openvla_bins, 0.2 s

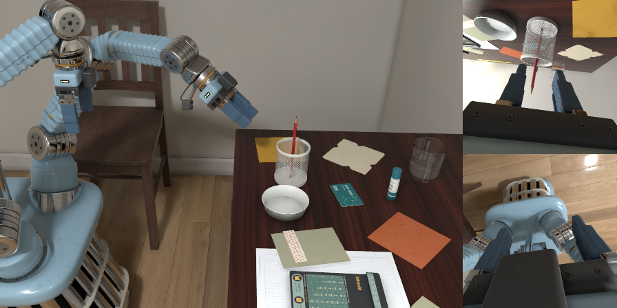R -342 -85 1100, -1 84 54, -3 54 -84, 94. L 40 -90 1186, 74 67 8, 36 -49 79, 41. Camera 717, 1 -84 -54

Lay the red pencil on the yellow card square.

128 128 128 128 128 128 255 148 134 122 126 139 120 110
